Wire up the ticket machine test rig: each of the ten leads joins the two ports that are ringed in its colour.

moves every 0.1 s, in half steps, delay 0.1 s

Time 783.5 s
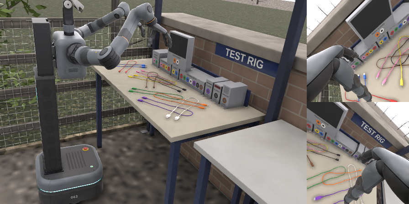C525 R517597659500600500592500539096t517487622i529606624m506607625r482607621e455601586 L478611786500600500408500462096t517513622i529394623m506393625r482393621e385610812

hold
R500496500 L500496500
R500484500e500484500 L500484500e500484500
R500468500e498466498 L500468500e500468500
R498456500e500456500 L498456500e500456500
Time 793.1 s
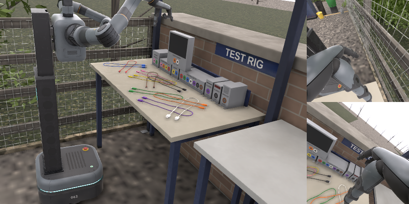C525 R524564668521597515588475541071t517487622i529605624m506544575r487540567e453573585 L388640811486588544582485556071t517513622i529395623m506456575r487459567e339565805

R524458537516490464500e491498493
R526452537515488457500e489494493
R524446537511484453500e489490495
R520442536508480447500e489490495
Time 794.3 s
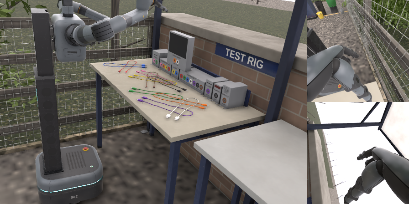C525 R521542699578534552479436574071t517487622i529605624m506544575r487540567e448568583 L388639811486588544582485556071t517513622i529395623m506456575r487459567e339565805

R425620528442446459500e489490495
R427646506437446467500
R428660482432448474500
R433670454428450482500
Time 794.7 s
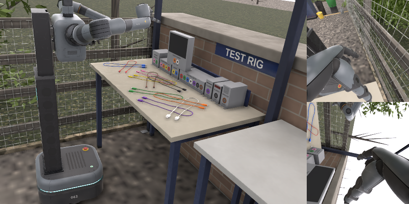C525 R502575703563541566432489572071t517487622i529605624m506544575r487540567e445566581 L388640811486589544582485556071t517513622i529395623m506456575r487459567e339565805

R442674427425452488500
R450668404424456494500
R456656385424462500500
R460638367423468504500
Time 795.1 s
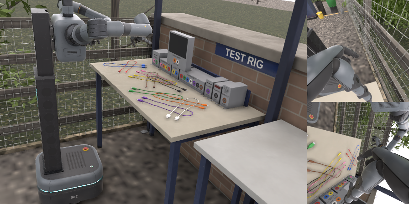C525 R490612683547572552413527541071t517487622i529605624m506544575r487540567e442566580 L388640811486588544582485556071t517513622i529395623m506456575r487459567e339565805

R463616357425472508500
R468594354428476510500
R473574356432480513500
R477554363434484513500
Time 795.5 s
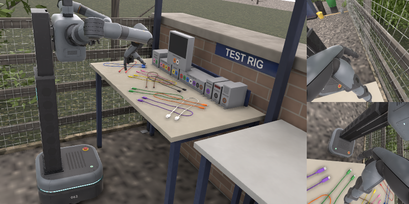C525 R482635650534593515406534506071t517487622i529605624m506544575r487540567e438565578 L388639811486588544582485556071t517513622i529395623m506456575r487459567e339565805

R478536373440486512500
R480522387446490512500
R481512401453492511500
R485504418459494510500
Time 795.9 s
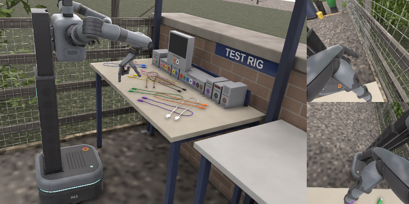C525 R478640626527595483404525488071t517487622i529605624m506544575r487540567e437564578 L388639811486588544582485556071t517513622i529395623m506456575r487459567e339565805

R487500432465498508500
R490498449473498505500e500506496
R492496463481498504500e498508496
R497496475488498503500
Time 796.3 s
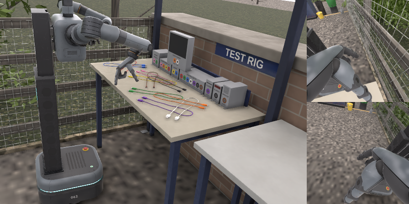C525 R475640610523589461403516480071t517487622i529605624m506544575r487540567e436565577 L388640811486588544582485556071t517513622i529395623m506456575r487459567e339565805

R497498490494500501500
hold
hold
hold
B500500498
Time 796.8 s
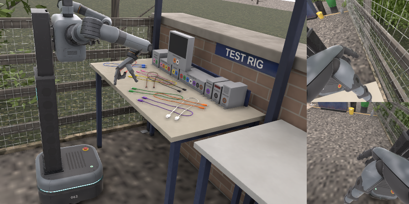C525 R474639609522588459403515479071t517487622i529605624m506544575r487540567e436565577 L388640811486588544582485556071t517513622i529395623m506456575r487459567e339565805

B500500492
B500500483
B500500473
R500502498 L502500498 B500500466
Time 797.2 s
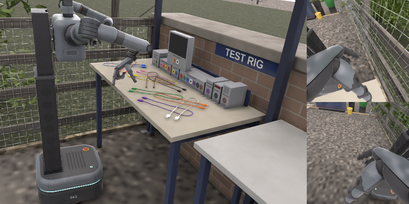C525 R471639605520588458402515484071t517487622i529605624m506544575r487540567e431565574 L394640810488589545584485552071t517513622i529395623m506456575r487459567e344565807

B500500459
R498500498 B500500452
B500500446
B500500440
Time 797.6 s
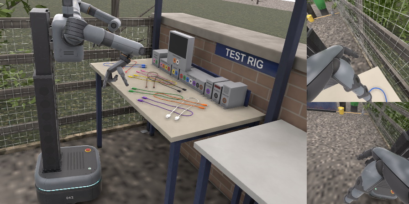C525 R460639592515588456401515496071t517487622i529605624m506544575r487540567e420565568 L409640806493589546590485541071t517513622i529395623m506456575r487459567e357565808

R500500498 L500498498 B500500435
L502498498 B500500430
B500500426
R498500500 B500500423
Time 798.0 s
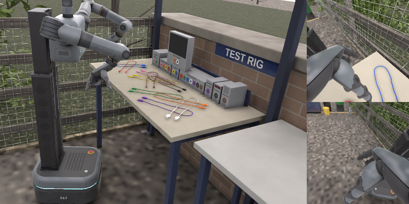C525 R437640573504588453403515518071t517487622i529605624m506544575r487540567e390565559 L437639792504589546597485520071t517513622i529395623m506456575r487459567e389565807

B500500420
L498500500502502500500 B500500418
B500500417
L500500500500500500500 B500500418
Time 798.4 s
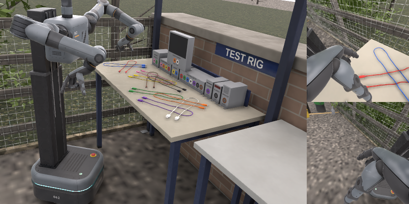C525 R408640559493588454410515542071t517487622i529605624m506544575r487540567e358565557 L462640772516588545599485494071t517513622i529395623m506456575r487459567e419565797

B500500419
B500500420
B500500422
B500500426
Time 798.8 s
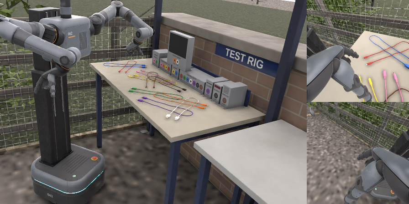C525 R381640553483588456421515560071t517487622i529605624m506544575r487540567e335565561 L479640750525588540595486474071t517513622i529395623m506456575r487459567e439565786

B500500431
B500500436
B500500441
B500500448
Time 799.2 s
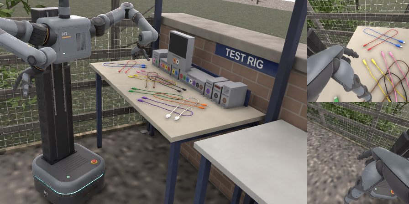C525 R351640553474588461437515576071t517487622i529605624m506544575r487540567e305565573 L491640722533588533587486452071t517513622i529395623m506456575r487459567e464565764

B500500455
R502500500 L500500502 B500500462
B500500468
L500500502 B500500476
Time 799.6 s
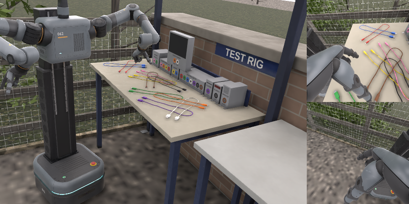C525 R335640556469588465447515584071t517487622i529605624m506544575r487540567e292565581 L495639707537588529580485442071t517513622i529395623m506456575r487459567e473565751

B500500485
R502500500 L500500502 B500500494
B504500499
R502498500 B514500500
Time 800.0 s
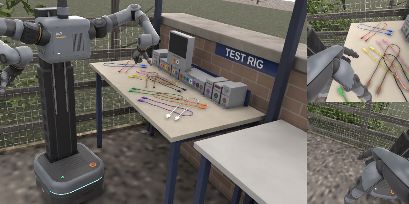C525 R332640557468588466449515585071t517487622i529605624m506544575r487540567e290565583 L495639703538588528578485440071t517513622i529395623m506456575r487459567e475565748

B526500500
B537500500
B547500500
B555500500
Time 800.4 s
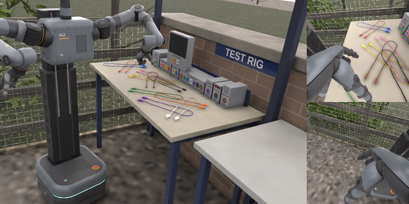C525 R342639546468588466449515585071t517487622i529605624m506544575r487540567e300565571 L506639692538588528578485440071t517513622i529395623m506456575r487459567e485565737

B560500500
B563500500
L500500500 B564500500
B562500500
